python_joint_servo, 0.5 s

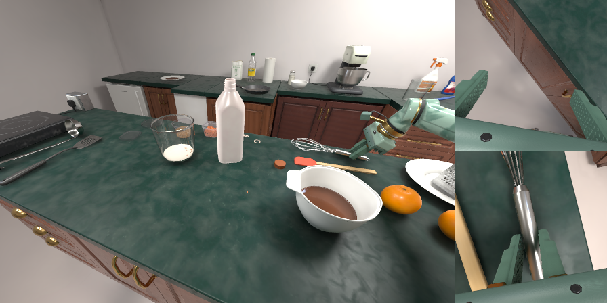R joints 116 77 -111 51 -87 85 -106, 514 -659 76, 38 18 -91, 74 -65 19, 20. L joints 88 84 -38 126 130 -121 -97, 443 391 255, 54 2 -84, 3 -100 0, 102. Torso joints 246. Base. Head -19 34. Camera 189 -29 438, 78 -27 -56, -33 -94 0
right.servo_j([2.030, 1.341, -1.938, 0.884, -1.523, 1.484, -1.857])
right.gripper.move(0.020)
left.servo_j([1.528, 1.459, -0.660, 2.203, 2.270, -2.111, -1.691])
left.gripper.move(0.102)
torso.move(0.246)
base.move(0.000, 0.000, 0.000)
head.move(-0.339, 0.599)

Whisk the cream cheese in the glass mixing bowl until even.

right.servo_j([2.072, 1.342, -1.933, 0.888, -1.569, 1.531, -1.856])
right.gripper.move(0.000)
left.servo_j([1.527, 1.461, -0.659, 2.203, 2.270, -2.109, -1.693])
head.move(-0.338, 0.599)
